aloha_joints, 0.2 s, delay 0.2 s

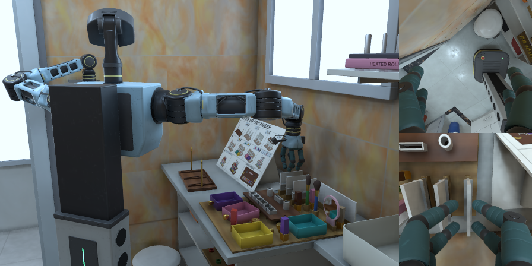R joints 102 79 -116 75 -84 77 139, 444 -554 128, 0 0 -100, 81 59 0, 18, tips 19 -17 131, 19 17 131, -19 17 131, -19 -17 131. L joints 148 82 -123 122 110 -107 131, 353 335 329, 0 0 -100, 0 -100 0, 112, tips 19 66 131, 19 -66 131, -19 -66 131, -19 66 131. Torso joints 742. Base. Camera -952 -696 568, 91 35 -21, 36 -93 -1
[2.586, 1.432, -2.152, 2.137, 1.912, -1.861, 2.286, 1.00, 0.019, 0.066, 0.131, 0.019, -0.066, 0.131, -0.019, -0.066, 0.131, -0.019, 0.066, 0.131, 1.779, 1.378, -2.017, 1.311, -1.467, 1.345, 2.422, 0.16, 0.019, -0.017, 0.131, 0.019, 0.017, 0.131, -0.019, 0.017, 0.131, -0.019, -0.017, 0.131, 0.742, 0.000, 0.000, 0.000]

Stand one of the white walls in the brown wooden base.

[2.586, 1.432, -2.152, 2.137, 1.912, -1.861, 2.287, 1.00, 0.019, 0.066, 0.131, 0.019, -0.066, 0.131, -0.019, -0.066, 0.131, -0.019, 0.066, 0.131, 1.728, 1.336, -2.027, 1.263, -1.439, 1.291, 2.410, 0.16, 0.019, -0.018, 0.131, 0.019, 0.017, 0.131, -0.019, 0.017, 0.131, -0.019, -0.017, 0.131, 0.742, 0.000, 0.000, 0.000]
